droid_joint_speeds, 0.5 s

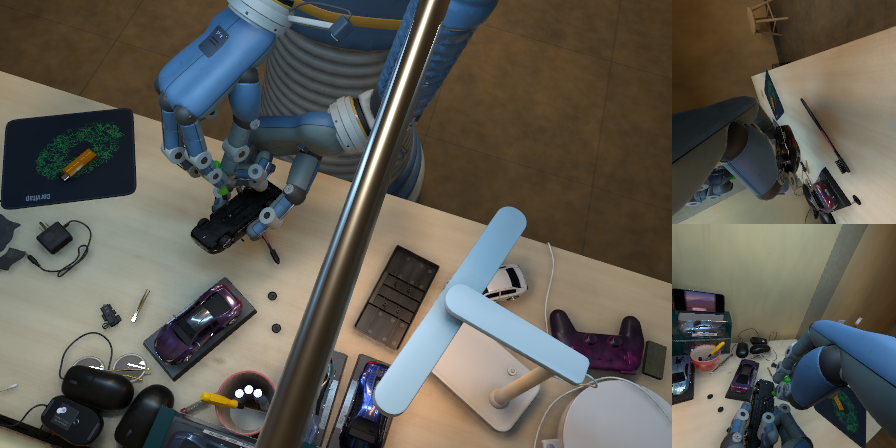R joints 115 5 52 121 61 84 -14, 597 -31 225, 28 11 -95, 75 -64 14, 0, tips 27 63 197, 42 86 199, 11 89 199, -19 69 90. L joints 107 -5 10 117 -42 66 -98, 606 -6 99, 88 -25 -40, 34 92 17, 32, tips 27 -37 198, 27 -117 199, 11 -72 101, -19 -69 90. Torso joints 326. Camera 1005 231 993, -44 -8 -90, -31 95 6

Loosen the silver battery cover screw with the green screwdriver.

[0.18, 0.28, -0.41, 0.25, -1.08, -0.66, -0.60, 1.00, 0.000, 0.000, 0.000, 0.000, 0.000, 0.000, 0.000, 0.000, 0.000, 0.000, 0.000, 0.000, 0.00, 0.00, 0.00, 0.00, 0.00, 0.00, 0.00, 0.89, 0.000, 0.000, 0.000, 0.000, 0.000, 0.000, 0.000, 0.000, 0.000, 0.000, 0.000, 0.000, -0.001]
